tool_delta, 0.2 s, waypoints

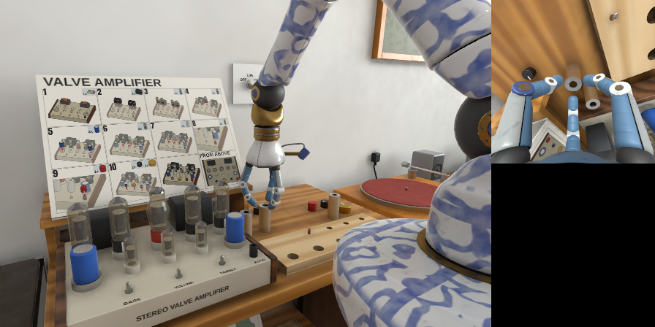R 48 271 704, 0 100 1, -46 0 -89, 37, tips 0 -26 146, 23 13 147, -23 13 147. Base. Camera 1151, 0 25 97, 100 -1 0

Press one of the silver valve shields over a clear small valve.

R500500520500500498495t500503500i496497500m503498500 B500500500
